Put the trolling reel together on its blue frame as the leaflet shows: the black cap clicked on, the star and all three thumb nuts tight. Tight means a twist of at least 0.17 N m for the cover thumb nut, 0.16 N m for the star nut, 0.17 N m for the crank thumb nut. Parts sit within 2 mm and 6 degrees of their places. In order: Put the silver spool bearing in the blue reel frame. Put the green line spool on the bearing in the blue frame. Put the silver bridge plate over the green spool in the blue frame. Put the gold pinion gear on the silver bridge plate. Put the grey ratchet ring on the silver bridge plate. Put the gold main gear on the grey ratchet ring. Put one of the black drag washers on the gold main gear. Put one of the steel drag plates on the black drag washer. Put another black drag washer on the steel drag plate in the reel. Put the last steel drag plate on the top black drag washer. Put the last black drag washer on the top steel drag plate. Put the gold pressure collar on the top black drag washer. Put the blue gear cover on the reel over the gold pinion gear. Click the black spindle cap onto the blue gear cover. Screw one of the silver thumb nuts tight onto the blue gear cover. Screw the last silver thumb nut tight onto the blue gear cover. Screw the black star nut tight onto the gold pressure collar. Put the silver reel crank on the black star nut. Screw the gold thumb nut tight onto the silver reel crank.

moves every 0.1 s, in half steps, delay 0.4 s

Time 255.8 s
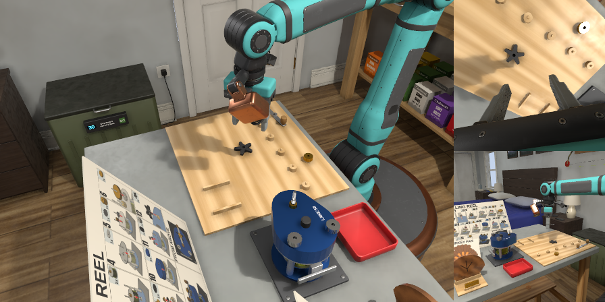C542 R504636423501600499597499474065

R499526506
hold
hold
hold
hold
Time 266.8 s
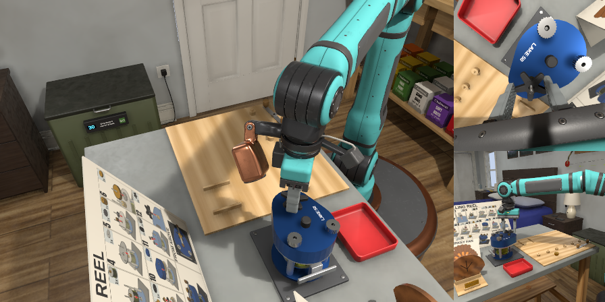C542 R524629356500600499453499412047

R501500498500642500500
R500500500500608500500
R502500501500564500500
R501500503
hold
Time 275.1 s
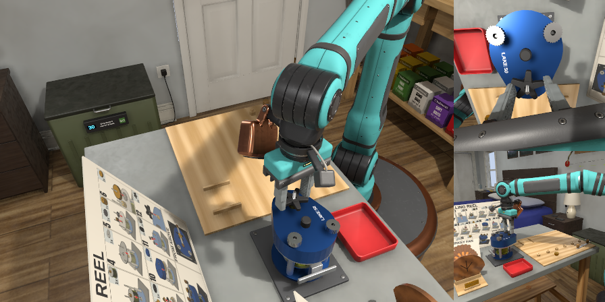C542 R523629355500600500405500468047

R501496503
hold
hold
hold
R501494503500500500519
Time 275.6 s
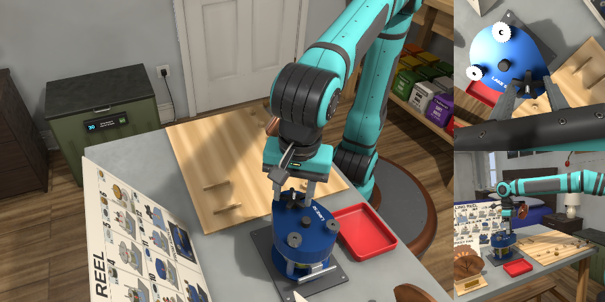C542 R523629356500600500405500530047

hold
R501496503
hold
R501498503499486502500
R502498501499444502500
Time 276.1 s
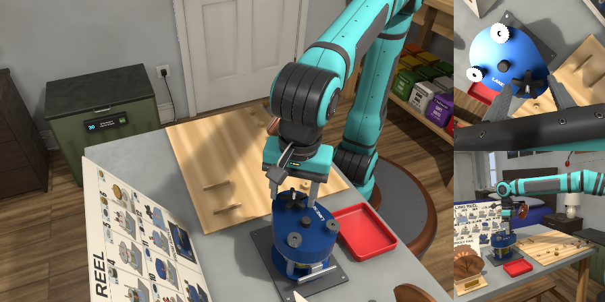C542 R523628356501600500405500531066

R504498502500400500500
R504498502500370500500
R504498502500356500500
R501496503500350500500
R501496503500348500500
R502496501500348500500
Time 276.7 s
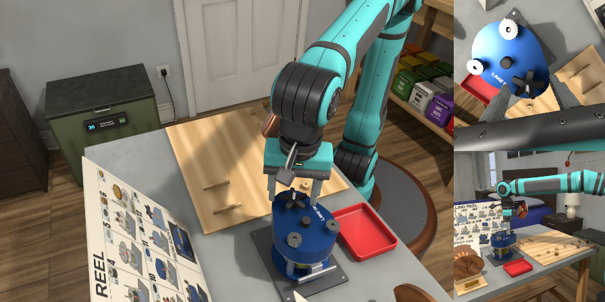C542 R523628355500600501400500499066

R502498501498348499500
R504498502498350499500
R503498504498348499500
R504496502497348501500
R502496501499348502500
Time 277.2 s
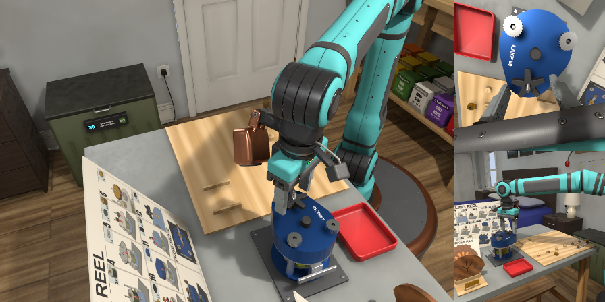C542 R523628355500600501448501414066

R502496501500348500500
R502498501500350500500
R502498501500350500500
R503498504498348499500
R503498504498348499500
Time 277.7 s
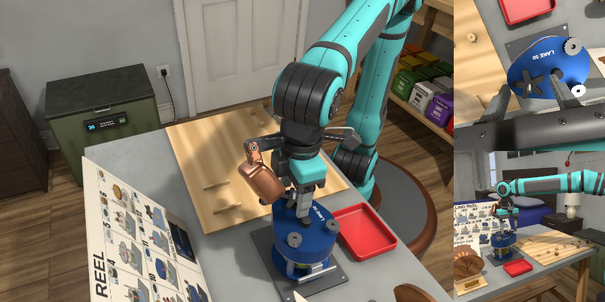C542 R524628355500600500548500412066

R503498504500348500500
R502498501500350500500
R502496501500348500500
R502496501501348498500
R502496501500348500500
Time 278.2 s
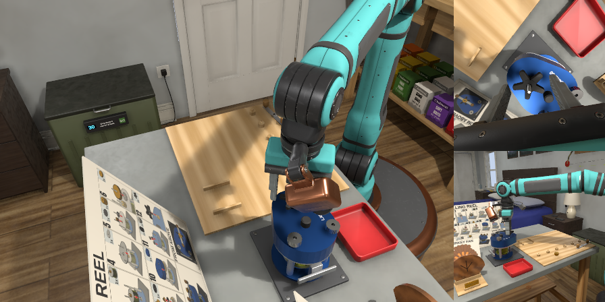C542 R524628355500600500600500496066

R502498501500350500500
R504498502500350500500
R504498502500348500500
R504498502500348500500
R502498501500352500500
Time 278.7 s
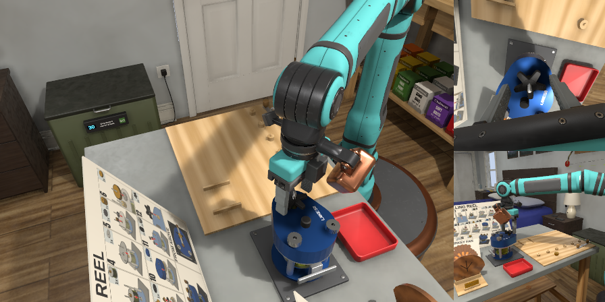C542 R524628355500600500554500584066

R501498503502390501500
R501496503502434501500
hold
hold
hold
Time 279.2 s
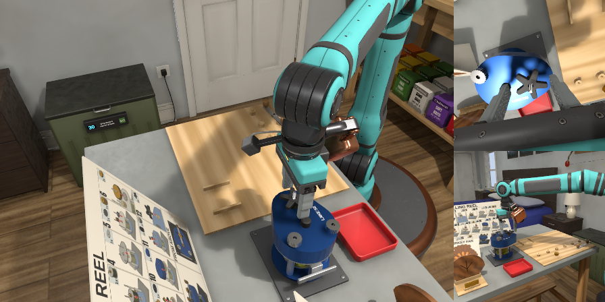C542 R524628355501600500457501590066

hold
R501498503500502500472
hold
hold
R501498503
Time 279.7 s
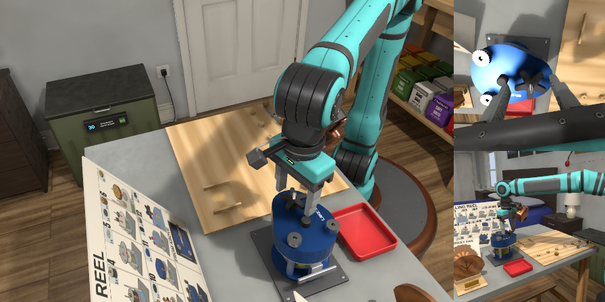C542 R524628355500600501440500580066

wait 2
R501498503500504500500
R501498503500542500500
R499498502500586500500
R499498502500624500500
R496498503500642500500
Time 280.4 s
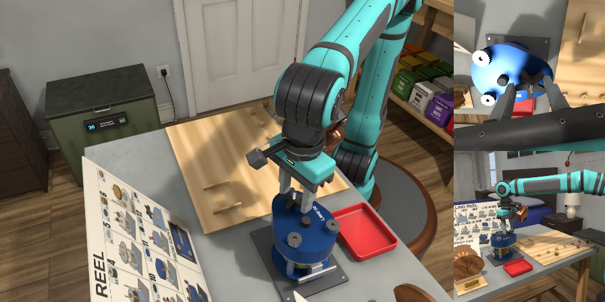C542 R524628355500600501441500580047

R498498504499648502500
R498498504499650502500
R497498505499650502500
R497498505500652500500
R499498506500652500500
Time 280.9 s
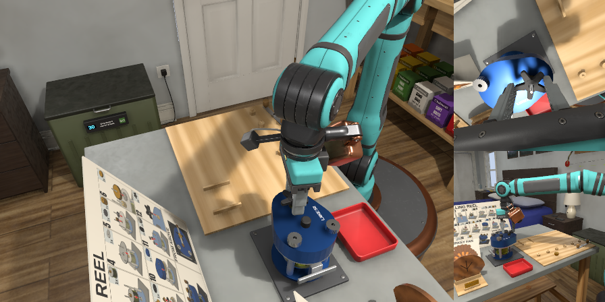C542 R524628355500600500512500599047

R499498506500652500500
R501498507499652502500
R502498505499652502500
R502498505500652500500
R502496505500652500500
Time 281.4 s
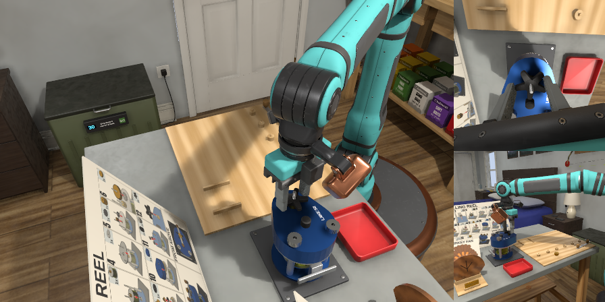C542 R523628355501600500591500541047

R503496506500652500500
R504496505502652501500
R504496505502652501500
R505496503500650500500
R505496503500650500500
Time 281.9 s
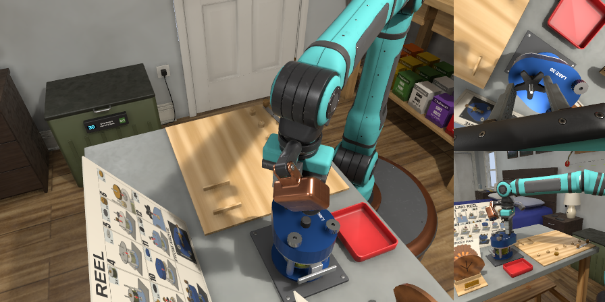C542 R523628356500600500581500442047

R504496502500652500500
R504496500500652500500
R504496500500652500500
R504496500500652500500
R503496499500652500500
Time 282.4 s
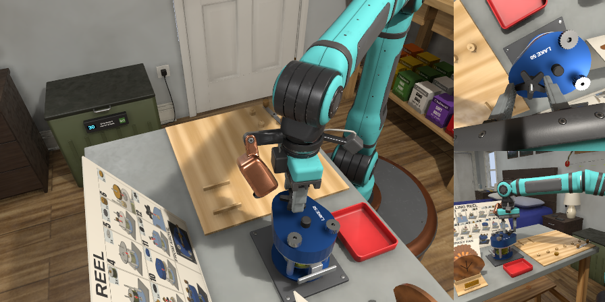C542 R524628356500600500492500400047

R503496499500652500500
R501496498500652500500
R501496498500652500500
R500496500500622500500
R500496500500578500500
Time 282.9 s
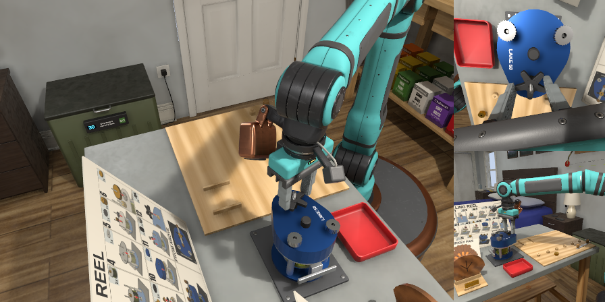C542 R525628356500600500410500457047

hold
hold
hold
hold
R501496503500500500519
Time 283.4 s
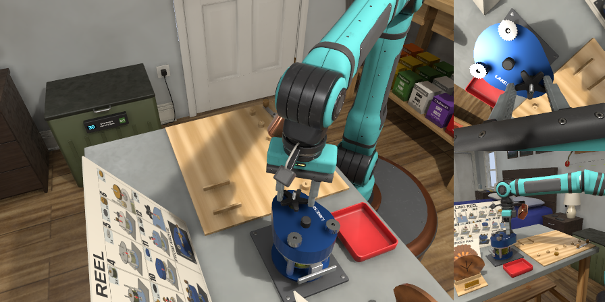C542 R525628355500600500404500529047

hold
hold
hold
hold
R501498503498470499500
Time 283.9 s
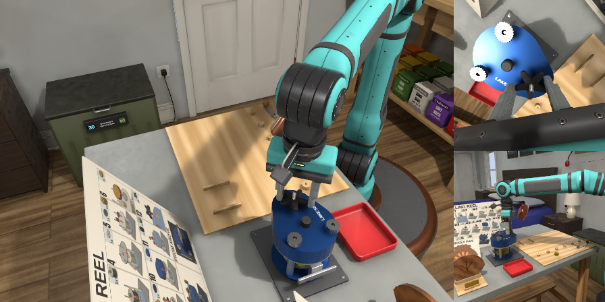C542 R525628355500600501405500531066

R501498503498426499500
R501496503500386500500
R501496503500362500500
R501496503500354500500
R500498504500350500500
R500498504500348500500
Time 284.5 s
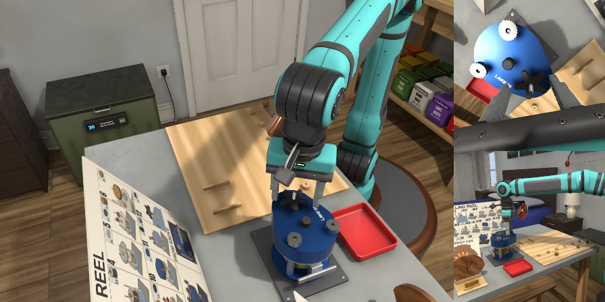C542 R525628355500600500401500510066

R500498504499348502500
R501498503497348501500
R501498503498348499500
R501498503500350500500
R500498504500350500500
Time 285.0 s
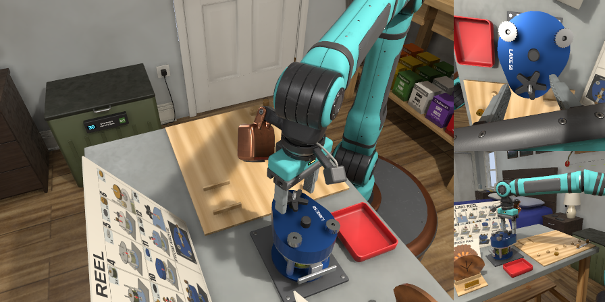C542 R524628355500600501438501422066

R500496504500350500500
R500496504498348499500
R499496502498348499500
R499498502498348499500
R501498503500348500500
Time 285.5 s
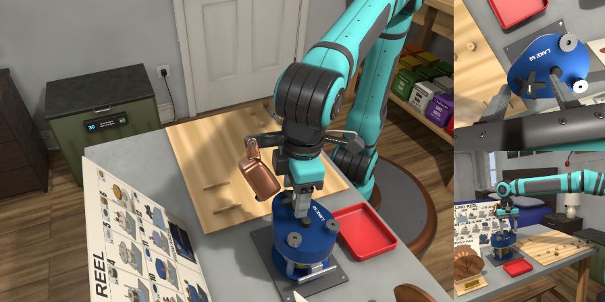C542 R524628355500600501536501407066

R501498503500348500500
R500498504500350500500
R500498504500350500500
R500498504500350500500
R501496503500348500500
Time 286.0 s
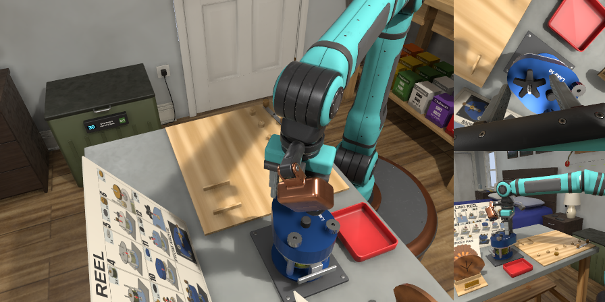C542 R524628355500600500599500483066

R501496503500348500500
R501496503501348498500
R501498503501348498500
R499498502500348500500
R498498504500350500500
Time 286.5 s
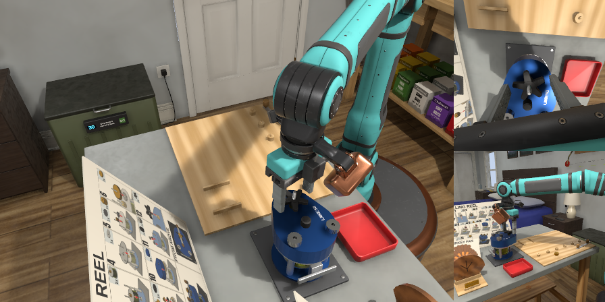C542 R524628356500600500565500576066

R500498504500366500500
R501498503500408500500
hold
hold
hold
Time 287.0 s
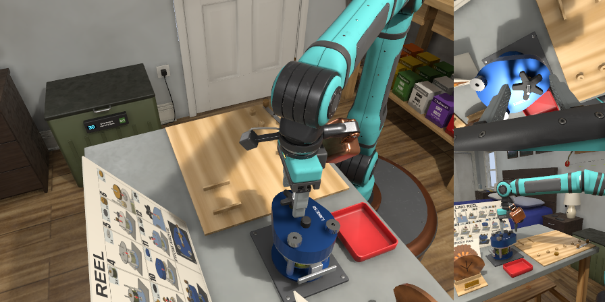C542 R523628356500600500468500595066

hold
hold
R501496503500500500472
hold
hold
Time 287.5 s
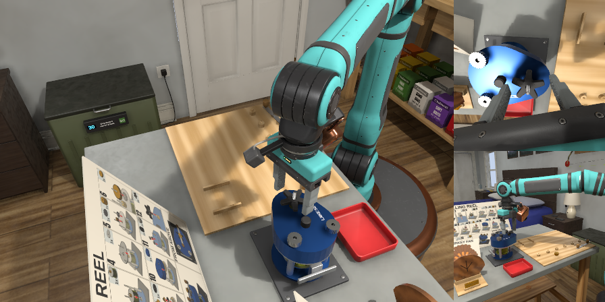C542 R524628356500600500441500581066

hold
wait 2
R503498504500518500500
R503498504500560500500
R504498505500602500500
R505498503500632500500
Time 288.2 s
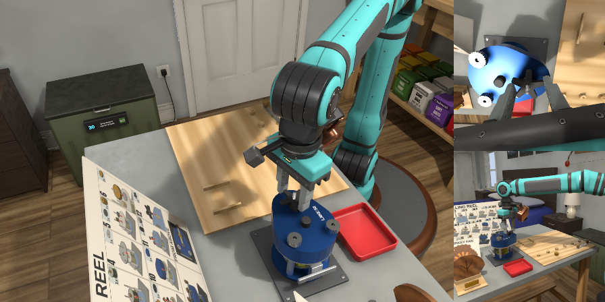C542 R523628356501600500441500581047

R505496503500644500500
R505496503500650500500
R504496500500652500500
R504496500500652500500
R504496500500652500500
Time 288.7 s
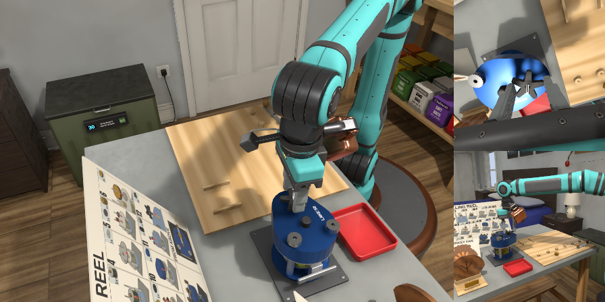C542 R524628356500600500500500600047

R503496499500650500500
R503496499500650500500
R501496498500652500500
R501496498500652500500
R500496500500652500500
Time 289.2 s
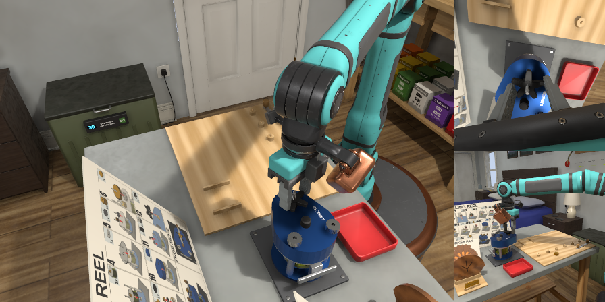C542 R525628356500600500586500551047

R498496499500652500500
R498496499500652500500
R497496501500652500500
R497496501500650500500
R497496501500650500500
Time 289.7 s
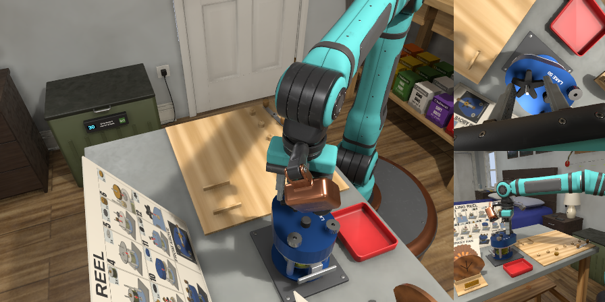C542 R525628355500600500588500452047

R496496503500650500500
R498496504500652500500
R497496505500652500500
R497496505500652500500
R499496506500652500500
